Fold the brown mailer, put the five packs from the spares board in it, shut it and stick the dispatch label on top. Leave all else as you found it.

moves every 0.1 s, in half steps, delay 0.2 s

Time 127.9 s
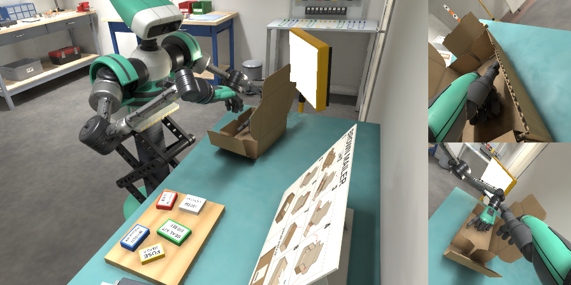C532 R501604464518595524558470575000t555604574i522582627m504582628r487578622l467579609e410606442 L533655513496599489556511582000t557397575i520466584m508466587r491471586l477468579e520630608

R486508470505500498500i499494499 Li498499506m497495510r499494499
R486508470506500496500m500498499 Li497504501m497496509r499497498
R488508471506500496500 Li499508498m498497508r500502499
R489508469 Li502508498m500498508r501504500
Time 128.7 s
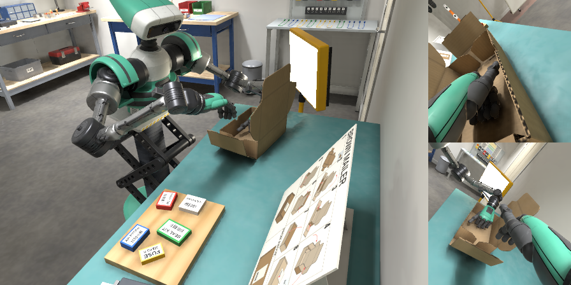C532 R495606454523593530557462573000t555604574i521575626m504578625r488578622l467579609e403608442 L533655512495599490556511582000t557397575i520475583m505468585r491469584l477468579e520631608

R492518477505500498500 Li498492503m500492513r501502502
R494530482505500498500 Li497492502m498492513r499498502
R497538486505500498500e480508502 Li498492502m497492513r497493501
R499538487506500496500 Li499492504m497493512r497492502
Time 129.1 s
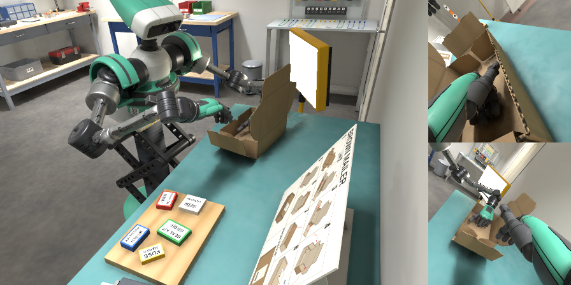C532 R492608450525591533556459572000t555604574i521575626m504578625r488578622l467579609e401609442 L533655513496599490556511582000t557397575i520469584m508467587r493473585l477468579e520630608

R497538488506500496500 Li499496505r497492502
R497540488506500496500 Li499501505m498495510r499494501
R501552492506500496500 Li501506500m499496509r500499500
R505566498507500494500 Li502508498m500498508r503505498
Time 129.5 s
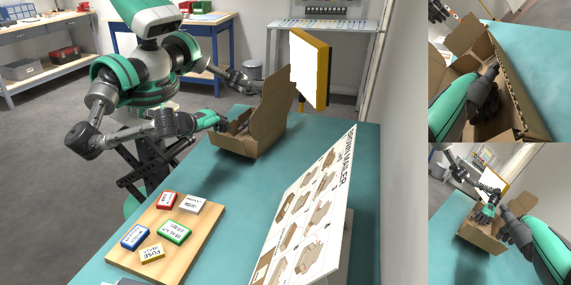C532 R491615448528589537555454570000t555604574i521575626m504578625r488578622l467579609e397611443 L533654513495599489556512582000t557397575i518464586m504466588r489464586l477468579e520630609

R507576503509498495500 Li502508498m502498508r504508498
R509576504509498493500 Li504508498m503497509r505507498
R507558503 Li503504500m502495511r505507498
R506532500e492506503 Li501498502m502493512r502505499
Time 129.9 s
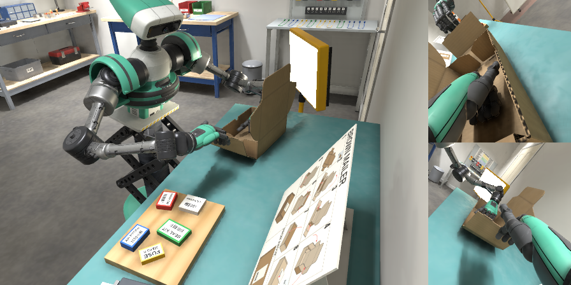C532 R492630449532585543552447567000t555604574i521575626m504578625r488578622l467579609e394617445 L533655512495599490556511582000t557397575i521475583m506469586r494471584l477468579e519631608

R504510500500500500500 Li498492503m500492513r497502501
Li497492503m498491514r495497502
Li497492502m496491513r497495502
Li498492503
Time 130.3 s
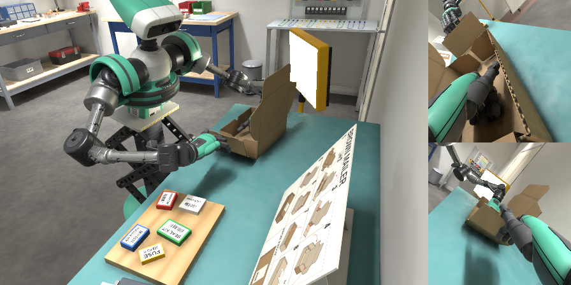C532 R492632449532584543551446567000t555604574i521575626m504578625r488578622l467579609e394618445 L533655513495599490556511582000t557397575i520469584m508467588r491473584l477468579e520630608

Li499493505r500497500
Li500497506m499494511r500498500
Li502503504m499496510
R503502497 Li502507500m500497508
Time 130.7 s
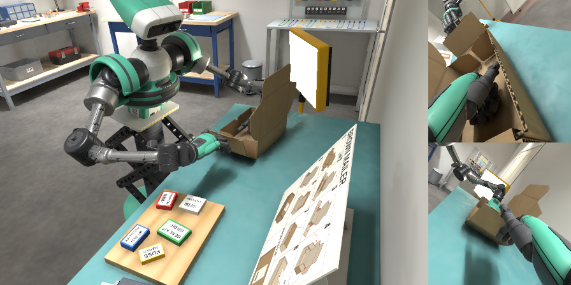C532 R492632449532584543551446567000t555604574i521575626m504578625r488578622l467579609e394618445 L533655513495599489556512582000t557397575i517464585m505466588r491469585l477468579e520631609

Li502508498m502499507
R503502497 Li503508498m503498508
Li503506499r500500501
Li502501501m502495511r499500502
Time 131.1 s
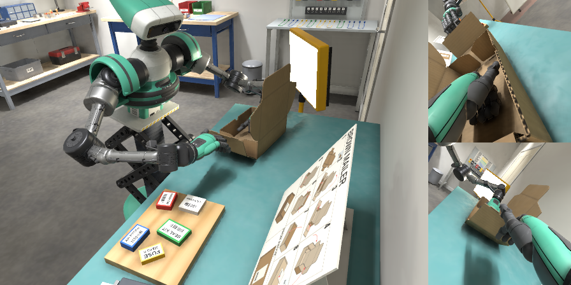C532 R491632449532584543551446567000t555604574i521575626m504578625r488578622l467579609e394618445 L533655512495599490556511582000t557397575i520473584m506469586r491469584l477468579e520631608

Li498495503m500493512r499500503
R510504507503500499500 Li497492503m498492513r499500504
R525510528509500495500 Li497492502m496491513
R537506546513500490500 Li498491502m497491513r501500502
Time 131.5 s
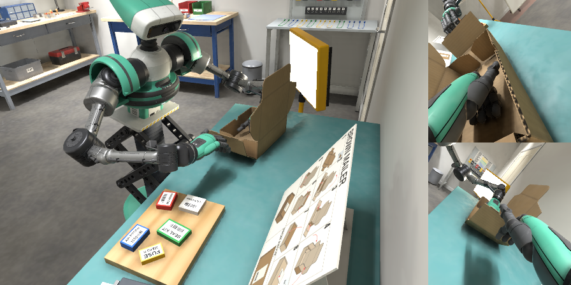C532 R492632449533584543551446567000t555604574i521575626m504578625r488578622l467579609e394618445 L533655512496599490556511582000t557397575i520471584m508468587r490470585l477468579e520630608

R543490553515500491500 Li499492503m498491513r502500500
R544472551513502490500 Li500496504m499492512r502500499
R547472553513502490500 Li502502504m499493511r501500498
R548482557514500488500e522518509 Li502507499m500495510r500500497
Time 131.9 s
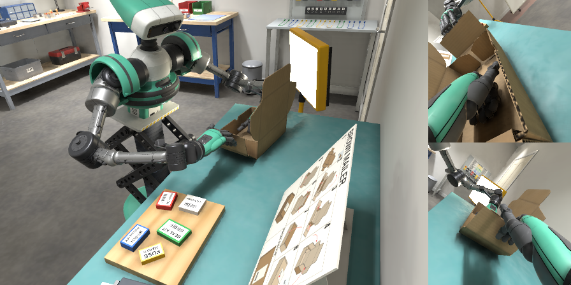C532 R500629461539577551547436561000t555604574i521575626m504578625r488578622l467579609e397622447 L533654513496599489556511582000t557397575i518463585m504466589r492470586l477468579e520631609

R549496560515500489500e525524513 Li502508498m501496509r499500498
R550506560513500490500m501501500e527526514 Li503508498m503497509r499500500
R550516560i501501499 Li503507498m503497509
R548520557497500501500 Li501504501m502496510
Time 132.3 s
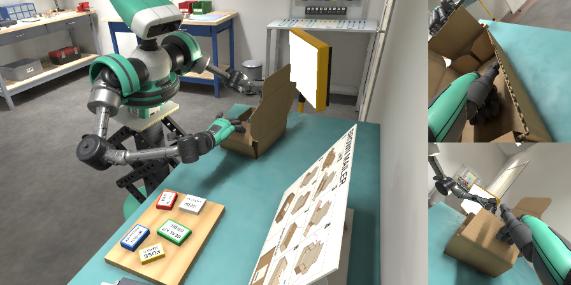C532 R509628474543569558543428555000t555604574i521575626m504578625r488578622l467579609e401627450 L533655512495599490556511582000t557397575i521473583m506468587r491470584l477468579e519631608

R537522542486500512500i501500499 Li498498503m500495511r500499502
R524522525476500520500m499499500 Li497492504m498493512r499499503
R514522513470500524500i500499500 Li497492503m497492512r499499504
R511526511471500522500i500499501m498499500 Li498491502m497492513r499499504
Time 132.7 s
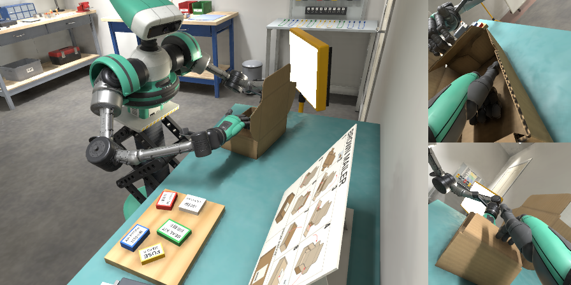C532 R514632481537579550548438562000t555604574i522575625m504578625r488578622l466578609e407627450 L533655512495599490556511582000t557397575i520471584m508468588r491470585l477468579e520631608

R513536514477500519500i499499502 Li499492503r500499503
R516540520485498511500i498498502m500499501 Li500493504m498493512r501499501
R515532517493498506500i498498501m501500500 Li502498505m499494511r502500500
R511520511 Li502504503m500495510r502500498
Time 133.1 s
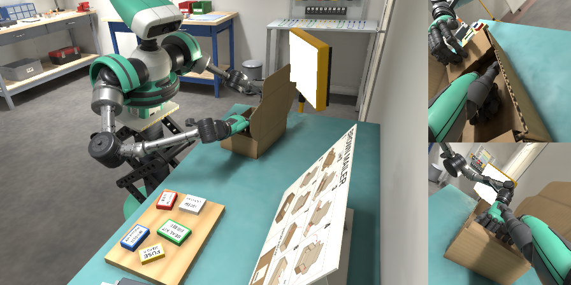C532 R516638484528588538553453571000t555604574i520575627m503577626r488578622l467579609e411623449 L533654513496599489556511582000t557397575i518463585m504467589r491469586l477468579e520631609

Ri501498498 Li502508498m502496509r501501496
Ri502502498 Li503508498m503497508r500501496
Ri504504498 Li503508498r499501499
Ri503503498 Li502506499m502495510r499500501
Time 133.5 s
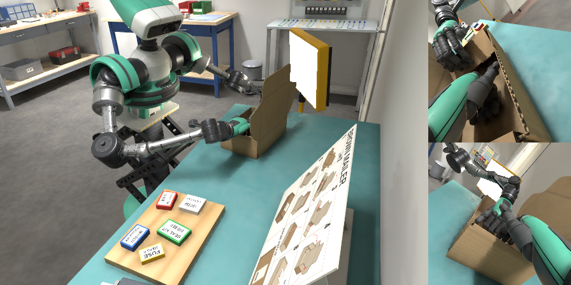C532 R516640485527588538554453570000t555604574i521576625m504577625r488578622l467579609e412624449 L533655512495599490556511582000t557397575i521472584m507468587r492470583l477468579e520631608

Ri502500499m500501500 Li498501501m499494511r499500502
Ri499490501m500489500r500488500l499488500 Li496494503m497493512
Ri499491501m500489501r498487500l498482499 Li497492503r499499503
Ri499491501r499487500l499483498 Li498492503m497492513
